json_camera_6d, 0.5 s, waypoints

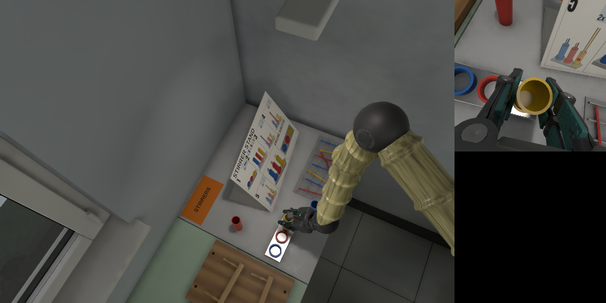R 235 263 1402, -39 15 91, 47 -82 34, 34. Base. Camera 1467, -13 -45 -88
{"arm": {"position": [0.235, 0.263, 1.402], "rotation": [-0.791, -0.557, -0.252, 0.467, -0.817, 0.339], "gripper": 0.034}, "base": [0.000, 0.000, 0.000]}

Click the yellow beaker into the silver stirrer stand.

{"arm": {"position": [0.235, 0.265, 1.405], "rotation": [-0.792, -0.557, -0.251, 0.467, -0.816, 0.339], "gripper": 0.025}, "base": [0.000, 0.000, 0.000]}
